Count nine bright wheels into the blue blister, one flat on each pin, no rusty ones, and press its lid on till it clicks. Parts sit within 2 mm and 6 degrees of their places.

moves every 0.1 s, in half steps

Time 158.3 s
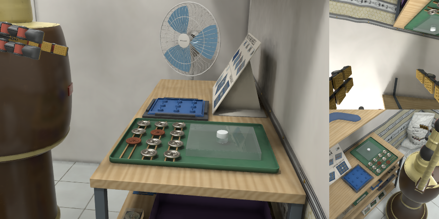C517 R453518404597522496500519598132e386398415

R498498502
R498500502
R500510502e500514498
R500526502e502530500
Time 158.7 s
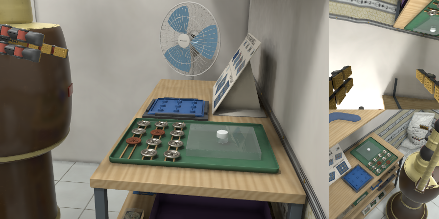C517 R453520404597522496500519598132e386399415

R500540504e500544498
R498548502e500552492
R498548502e500552492
R498544502e500548498
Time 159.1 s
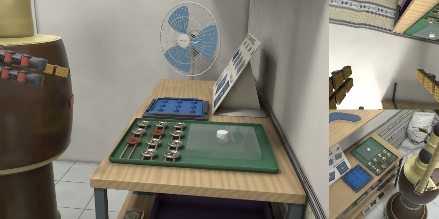C517 R453530404597522496500519598132e385409413

R500542502e500546500
R500542502e500546500
R500544502e500548498
R498540502e500544500
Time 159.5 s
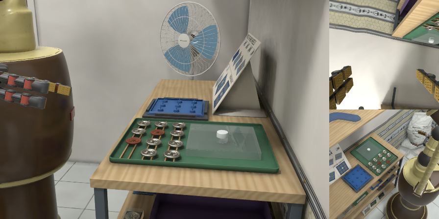C517 R453540404597522496500519598132e386419414

R498538502e500542500
R498536502e500540500
R500536502e500540500
R500536502e500540500
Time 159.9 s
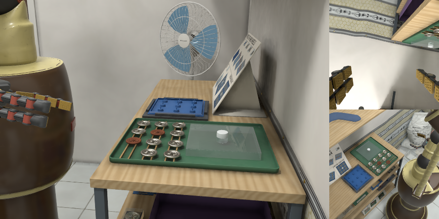C517 R453548404597522496500519598132e385427414

R500532502e500536502
R498522502e500526508
R498508502
hold
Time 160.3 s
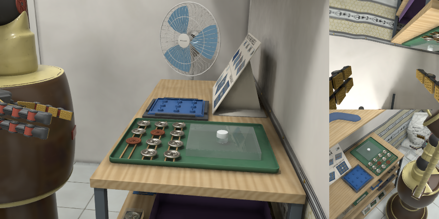C517 R453552404597522495500519598132e385433415

hold
hold
hold
R502498506496494502500
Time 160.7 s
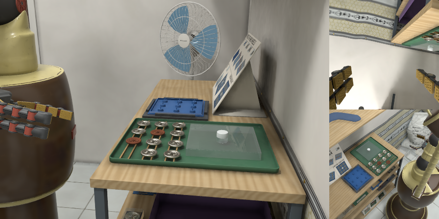C517 R453552404597522496500519598132e386432415

R506500512492490504500
R510502516488484506500
R512502518486478508500
R514502520482472510500
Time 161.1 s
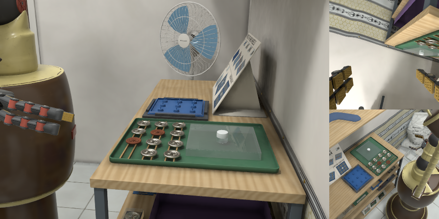C517 R455553407596526504489526596132e388431416

R516502522478470512500
R516504524478468512500
R514502524478468512500
R514504524478468510500
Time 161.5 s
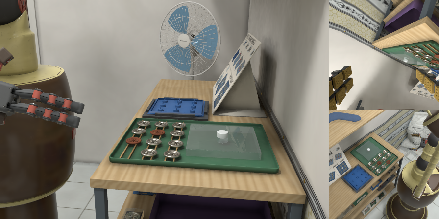C517 R458554412590537522463540584132e394427418

R514502524478468510500
R514502524478468510500
R514502522478468508500
R512504522478468508500
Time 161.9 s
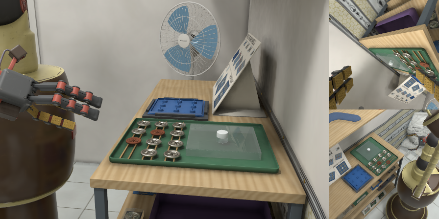C517 R462556417581546536443549566132e400424422

R512502520478468508500
R512502522476466508500
R512502522476466506460
R512502522478468506460
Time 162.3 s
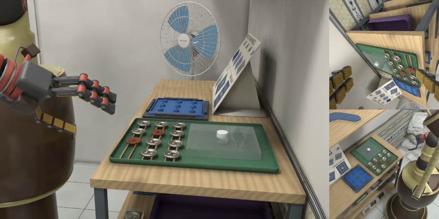C517 R464557421569557545428556541132e406420426

R512502520478468506460
R512500520478466504500
R512502520480466504460
R512502520480468504460
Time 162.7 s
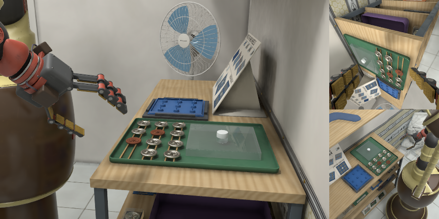C517 R467558425557565550420557517111e412417431

R512502520478468504460
R512500520478466502460
R512500522480466502464
R512502520480466502500
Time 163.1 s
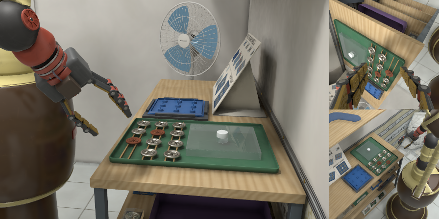C517 R470559429542575552418556485070e417415436

R512502520480466500500
R512502520480466500500
R510500520482468500500
R506500512488478500500
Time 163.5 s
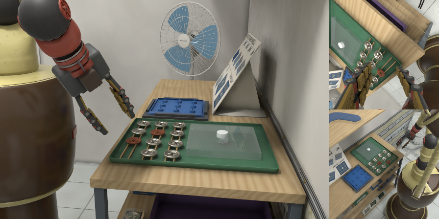C517 R473560433530582549425552459057e422413441

hold
hold
hold
R498496502
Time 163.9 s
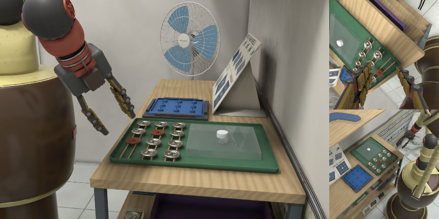C517 R473560433529582549426552457057e422413442

hold
R498494504
R496494506
R496494504
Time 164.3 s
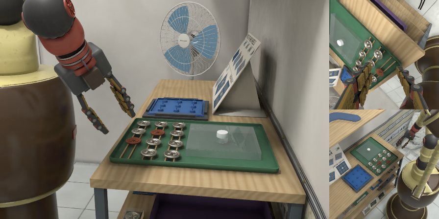C517 R472560433529582549426552458057e422413442

hold
hold
hold
R504500510490486500500
R510500518484472500500
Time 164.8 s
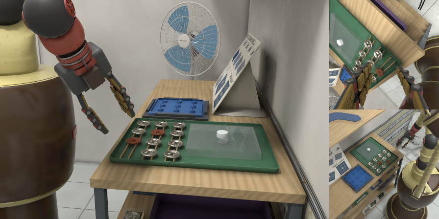C517 R472560433529582549426552457057e422412443

R514500522480464500500
R514502520480464500500
R512502520480464498500
R512502520482464498500
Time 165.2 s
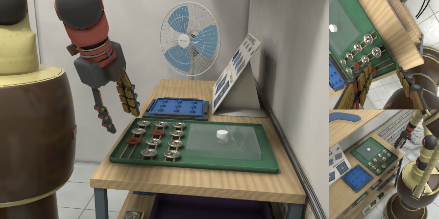C517 R476561438516589542442543430057e426411450

R512500520482464498500
R514500518482464498500
R512502520484464496500
R512504520484464496500
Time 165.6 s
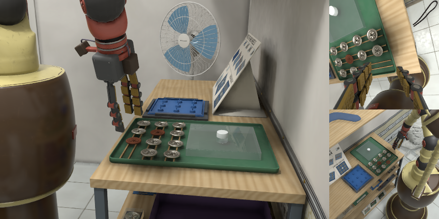C517 R479562441508594534464534413057e429409455

R512504520484464496500
R514502520484464498500
R514504520484464498500
R514506520486464496500
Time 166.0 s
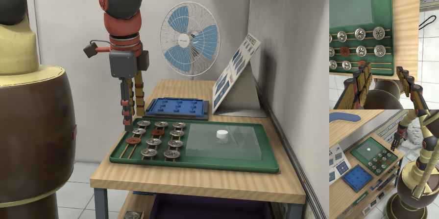C517 R482563445502597524489524404057e432409460

R512508520486464496500
R512508520486462496500
R514508522486462496500
R514510520486462496500
